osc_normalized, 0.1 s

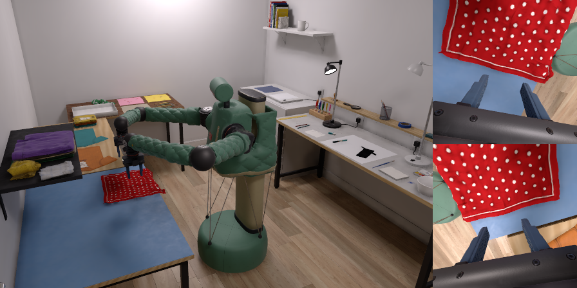R 705 -145 139, 0 0 -100, 99 -11 0, 59. L 706 156 139, 0 0 -100, -100 -5 1, 59. Base. Camera 993 1896 1065, -38 -84 -40, -91 41 0

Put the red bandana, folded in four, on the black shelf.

[0.014, 0.001, 0.001, 0.000, 0.003, 0.045, -0.07, 0.014, 0.001, 0.001, -0.003, -0.004, -0.024, -0.07, 0.000, 0.000, 0.000]
